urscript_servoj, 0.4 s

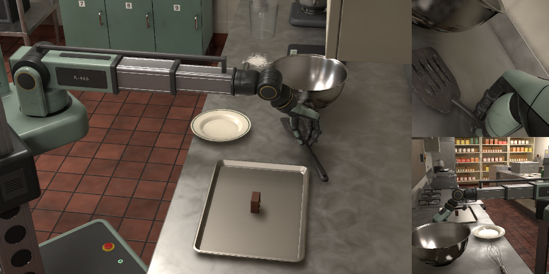R joints 46 90 152 145 12 -53 -40, 630 -560 20, -6 -21 -98, 97 -26 0, 2, tips 16 39 124, 21 56 125, 4 55 125, -12 52 121. Torso joints 614. Camera -497 -1685 1073, 47 69 -55, 82 -58 -2
servoj([0.8085, 1.5680, 0.152, 0.145, 0.2099, -0.9219, -0.6897])
rq_move(249)
set_thumb([0.016, 0.039, 0.124])
set_index([0.021, 0.056, 0.125])
set_middle([0.004, 0.055, 0.125])
set_ring([-0.012, 0.052, 0.121])
set_torso([0.614])

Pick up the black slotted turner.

servoj([0.8079, 1.5685, 0.153, 0.146, 0.2271, -0.9277, -0.7168])
rq_move(255)
set_thumb([0.015, 0.051, 0.120])
set_index([0.020, 0.048, 0.122])
set_middle([0.004, 0.052, 0.124])
set_ring([-0.012, 0.051, 0.121])
